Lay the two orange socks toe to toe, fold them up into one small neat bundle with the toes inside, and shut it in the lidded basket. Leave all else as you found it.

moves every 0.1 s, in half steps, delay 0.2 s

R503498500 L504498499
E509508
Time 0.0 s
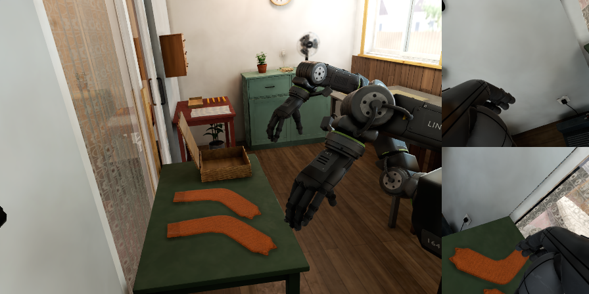C523 R546583458500600499409500458081t513490603i518589604m503590605r489590602l476588586e628570498 L535582359500600500591500542081t513510603i518411604m503410605r489410602l476412586e623570352

E533528
E567557
E601586
R503498498 E626608
E638618
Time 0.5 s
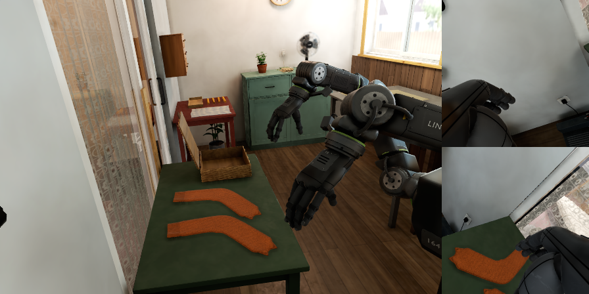C523 R546583459501600499409500458081t513490603i518589604m503590605r489590602l476588586e628570498 L535582359500600500591500542081t513510603i518411604m503410605r489410602l476412586e623570352

E634615
L504500499 E615599
E583571
hold
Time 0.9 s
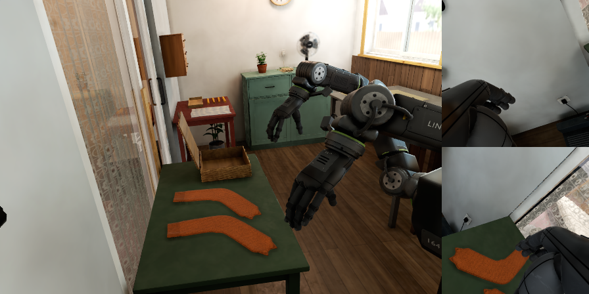C523 R546583458501600499409500458081t513490603i518589604m503590605r489590602l476588586e628570498 L535582359500600500591500542081t513510603i518411604m503410605r489410602l476412586e623570352

hold
hold
hold
hold
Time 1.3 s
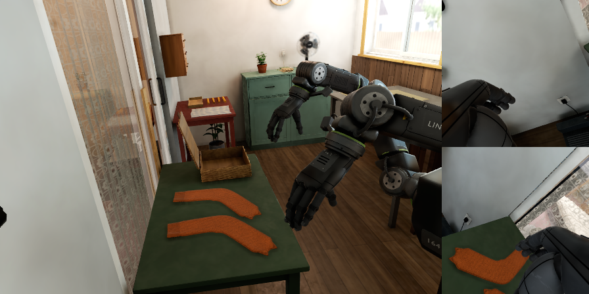C523 R546583458501600499409500458081t513490603i518589604m503590605r489590602l476588586e628570498 L535582359500600500591500542081t513510603i518411604m503410605r489410602l476412586e623570352

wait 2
R502496498 L502496498
R502488498e498490500 L502488498e498492502
R502476498e500478500 L502476498e498478502
R504460499e500462502 L504460499e500460500
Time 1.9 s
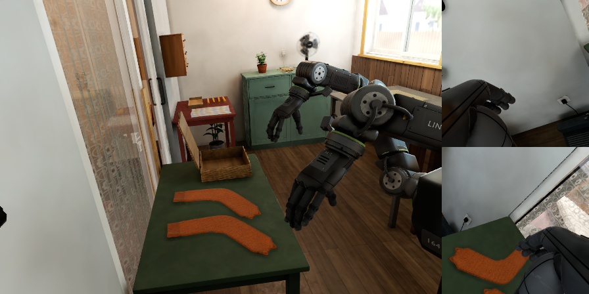C523 R546583458501600499409500458081t513490603i518589604m503590605r489590602l476588586e628570498 L535582359500600500591500542081t513510603i518411604m503410605r489410602l476412586e623570352

R504446499e498450500 L504446499e496454501
R504434499e496442497 L504434499e493452509
R502430500e497440495 L502430498e494450513
R502430500e496438497 L502432498e496446512
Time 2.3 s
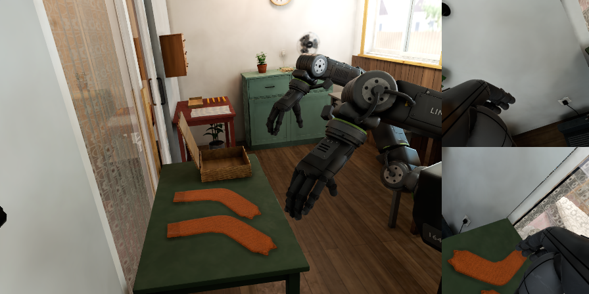C523 R546575458501600499409500458081t513490603i518589604m503590605r489590602l476588586e628562497 L535574359500600500591500542081t513510603i518411604m503410605r489410602l476412586e623563353

R502436500e498440500 L504436501e497444506
R504438499e498440500 L504438501e500442502
R504440499e500442500 L504440499e498442500
R504440499e500442500 L504442499e498442498
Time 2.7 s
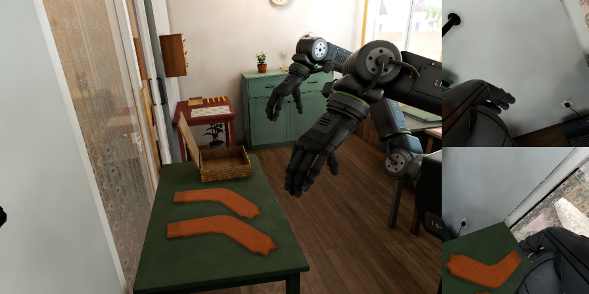C523 R545564459501600499409500458081t513490603i518589604m503590605r489590602l476588586e628552497 L535563359500600500591500542081t513510603i518411604m503410605r489410602l476412586e622553354

R502440498e498442500 L504440499e498444500
R502440498e498442500 L504440499e498444500
R502440498e498442500 L504440499e498444500
R504440499e498442500 L504442499e498444498
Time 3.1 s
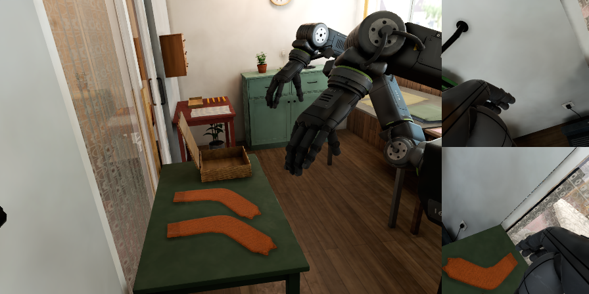C523 R546556459501600499409500458081t513490603i518589604m503590605r489590602l476588586e628544497 L535554359500600500591500542081t513510603i518411604m503410605r489410602l476412586e622546354

R504442499e500444500 L504442499e498446498
R504444499e500444502 L502446498e497446495
R504452499e501446504 L502452498e502440488
R502464498e501460504 L504466499e504452488
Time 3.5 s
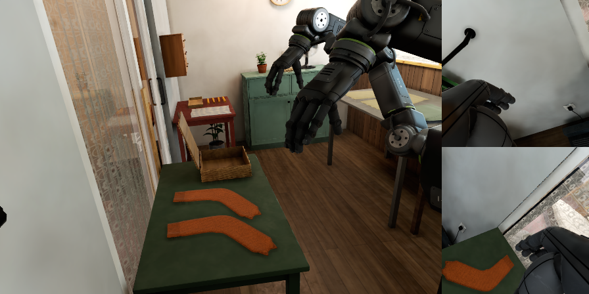C523 R546546459501600499409500458081t513490603i518589604m503590605r489590602l476588586e628535497 L535545359500600500591500542081t513510603i518411604m503410605r489410602l476412586e622536354

L504480499e503470494
Le500492500
hold
hold
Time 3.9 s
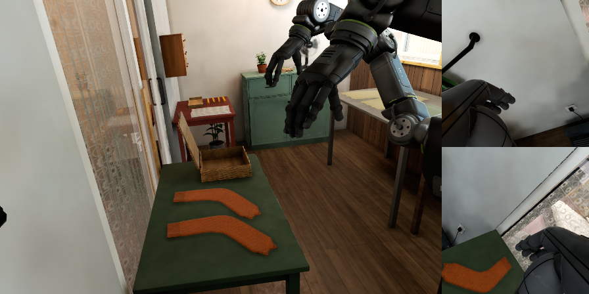C523 R546541458500600499409500458081t513490603i518589604m503590605r489590602l476588586e628527498 L535539359500600500591500542081t513510603i518411604m503410605r489410602l476412586e623527352

hold
hold
B501498499
B503492496
B507482492
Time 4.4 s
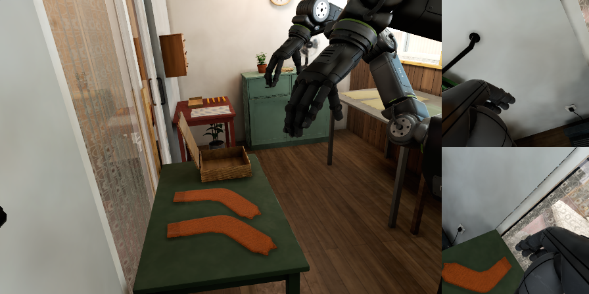C523 R545541458501600499409500458081t513490603i518589604m503590605r489590602l476588586e628527498 L535539359500600500591500542081t513510603i518411604m503410605r489410602l476412586e623527352

B510472488
B514462484
B516454480
R501500506 B519448477
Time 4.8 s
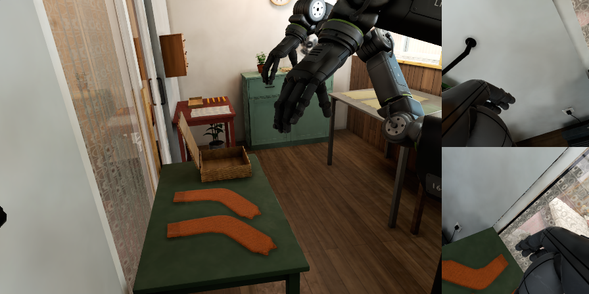C523 R541541467500600500408500460081t513490603i518589604m503590605r489590602l476588586e623527507 L528539368500600500592500540081t513510603i518411604m503410605r489410602l476412586e613527362

B520444475
B521440474
B521438473
B522437473
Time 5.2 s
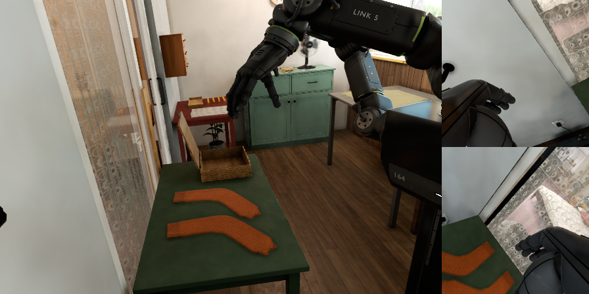C523 R529541493500600499406500466081t513490603i518589604m503590605r489590602l476588586e614527528 L509539395500600500594500533081t513510603i518411604m503410605r489410602l476412586e594527383

B522439473
B521442474
B519447476
B517453479
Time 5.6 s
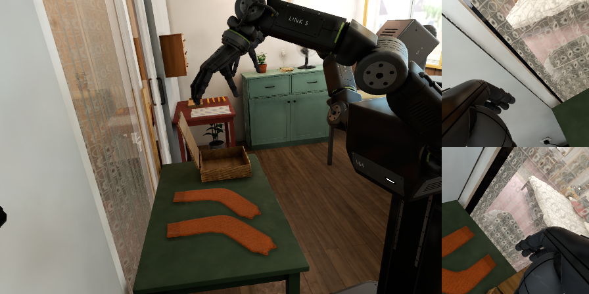C523 R518541524501600499403500474081t513490603i518589604m503590605r489590602l476588586e605527551 L490539428500600500597500526081t513510603i518411604m503410605r489410602l476412586e574527409

B514460483
B511469487
B508478491
B504488494
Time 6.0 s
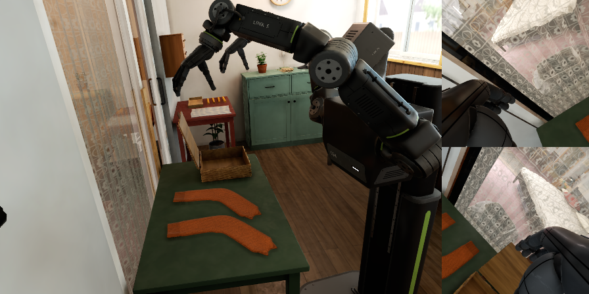C523 R511541547500600499402500479081t513490603i518589604m503590605r489590602l476588586e600527567 L478539453500600500598500520081t513510603i518411604m503410605r489410602l476412586e562527426

hold
hold
hold
hold
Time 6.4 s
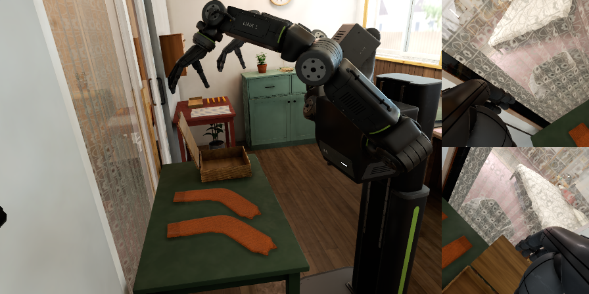C523 R510541552500600499402500481081t513490603i518589604m503590605r489590602l476588586e600527570 L476539458500600500598500519081t513510603i518411604m503410605r489410602l476412586e560527430

hold
hold
hold
hold
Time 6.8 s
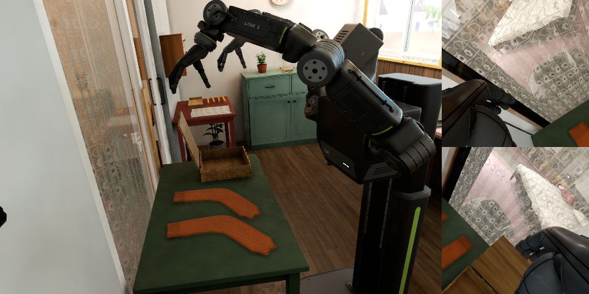C523 R510541552500600499402500481081t513490603i518589604m503590605r489590602l476588586e600527570 L476539458500600500598500519081t513510603i518411604m503410605r489410602l476412586e560527430

R504498498
R505506506498502500500 L504500498
R506522524496504498500
R512550547491510495500e510542539
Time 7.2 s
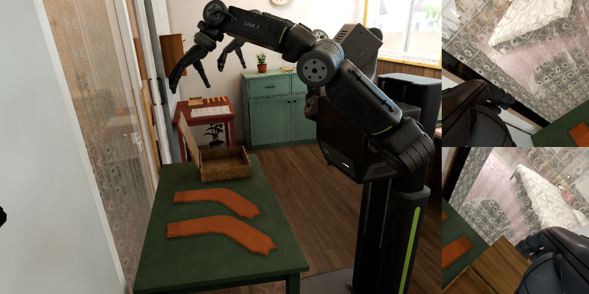C523 R510541552500600499402500481081t513490603i518589604m503590605r489590602l476588586e600527570 L476539458500600500598500519081t513510603i518411604m503410605r489410602l476412586e560527430

R514584569487514493500e512570561
R511626579483518487500e505600578
R499666574480520484500e494624585
R481698552480520482500e472644585
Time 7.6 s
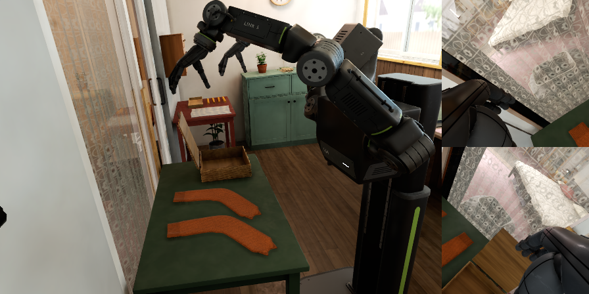C523 R511548558502600495401501485081t513490603i518589604m503590605r489590602l476588586e601533575 L476539458500600500598500519081t513510603i518411604m503410605r489410602l476412586e560527430

R461720514486518479500e447654575
R443724467492512481500e419654560
R430714418501504486500e395644540
R424690374507494493500e373628519
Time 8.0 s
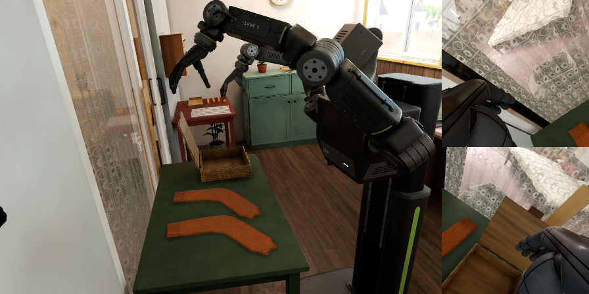C523 R508583568512598482401512497081t513490603i518589604m503590605r489590602l476588586e595561592 L476539458500600500598500519081t513510603i518411604m503410605r489410602l476412586e560527430

R427658340514486503500e361604500
R438622321517480511500e360580481
R452586320518476518500e367552468 Le498502502
R467558330516474525500e378532461
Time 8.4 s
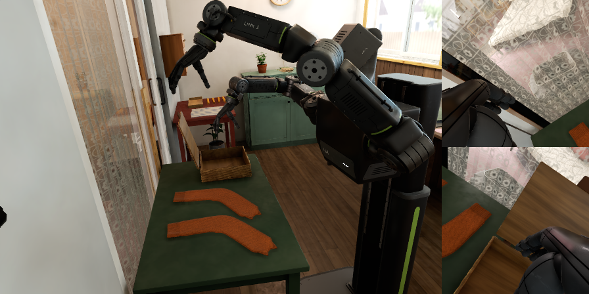C523 R496614549517598486402516494081t513490603i518589604m503590605r489590602l476588586e574580593 L476539458500600500598500519081t513510603i518411604m503410605r489410602l476412586e560527430

R479534353514476527500e398512461
R489520382512478523500e421500465
R496512416508484517500e445494473 Le494508505
R501506450
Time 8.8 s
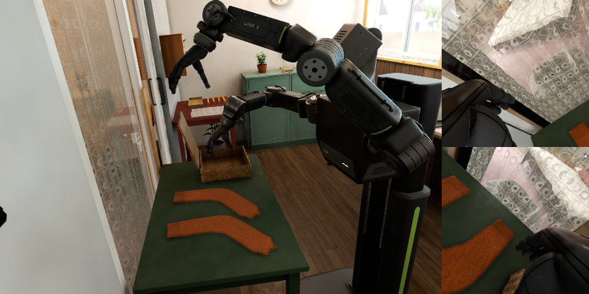C523 R490624523506600497402506482081t513490603i518589604m503590605r489590602l476588586e556584587 L476539458500600500598500519081t513510603i518411604m503410605r489410602l476412586e560526430

R502502478501496506500
hold
hold
hold
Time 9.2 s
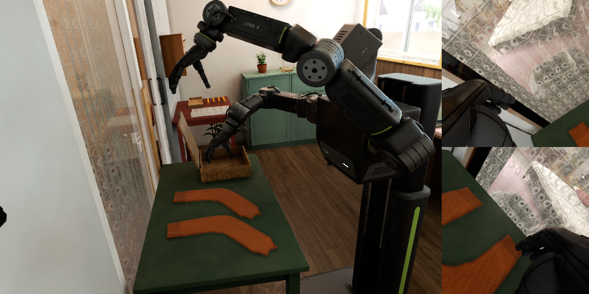C523 R489626514500600500403500476081t513490603i518589604m503590605r489590602l476588586e552583585 L476539458500600500598500519081t513510603i518411604m503410605r489410602l476412586e560527430

hold
R502498498
hold
R504496498
R506496497
hold
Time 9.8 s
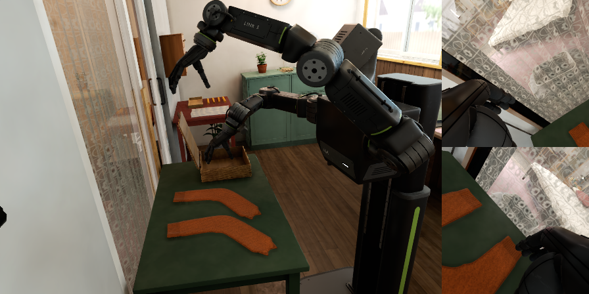C523 R489626514500600500403500476081t513490603i518589604m503590605r489590602l476588586e552583585 L476539458500600500598500519081t513510603i518411604m503410605r489410602l476412586e560527430

hold
R502498498
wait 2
R490502497502502500500t500505501i500495501m500495500r500495500l500497502 L508512499500504500500t500495501i500505501m500505500r500505500l500503502
R476508496502504500500t500510501i500490501m500489500r500489500l500492504 L512530503500510500500t500490501i500510501m500511500r500511500l500508504e513478463
R449516495502508498500t500511501i500487501m500488500r500488500l500491504 L523556506500518502500t500489501i500513501m500512500r500512500l500509504e522468432
